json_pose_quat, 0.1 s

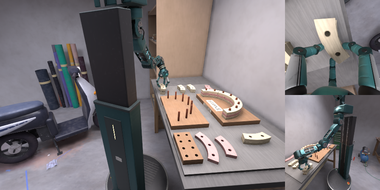R 559 -14 76, 0 0 -100, 37 93 0, 52, tips 0 -34 151, 34 19 152, -26 15 151. Base. Camera -622 -445 573, 79 44 -43, 47 -88 -5
{"arm": {"position": [0.559, -0.014, 0.076], "rotation": [0.002, -0.187, -0.982, -0.001], "gripper": 0.052, "thumb": [0.000, -0.034, 0.151], "index": [0.034, 0.019, 0.152], "middle": [-0.026, 0.015, 0.151]}, "base": [0.000, 0.000, 0.000]}

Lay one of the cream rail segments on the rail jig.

{"arm": {"position": [0.541, -0.032, 0.113], "rotation": [0.002, -0.125, -0.992, -0.001], "gripper": 0.037, "thumb": [0.001, -0.026, 0.149], "index": [0.013, 0.007, 0.144], "middle": [-0.016, 0.015, 0.148]}}
